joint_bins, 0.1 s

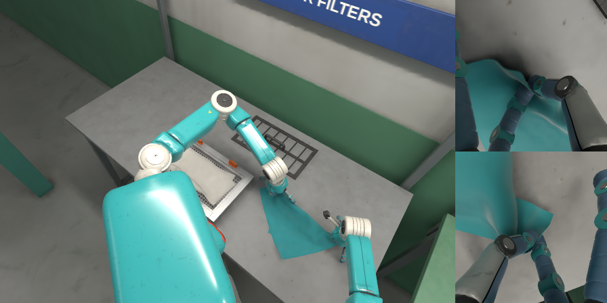R joints 81 30 -78 70 -100 68 -95, 586 -82 28, 22 14 -97, 87 -47 13, 0, tips 0 0 123, 75 0 122, 0 7 128, -75 0 122. L joints 83 50 -89 109 -110 74 107, 469 179 25, 25 7 -97, 87 42 26, 0, tips 0 5 122, 85 0 117, 0 -5 122, -76 0 122. Torso joints 433. Base. Camera 69 -265 1030, 23 56 -80, 93 -37 0

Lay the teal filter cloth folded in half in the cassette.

128 128 128 128 128 128 128 1 128 128 128 128 128 128 128 128 128 128 128 128 128 128 128 128 128 128 128 0 128 134 130 130 128 126 128 121 132 124 128 126 128 128 128 128
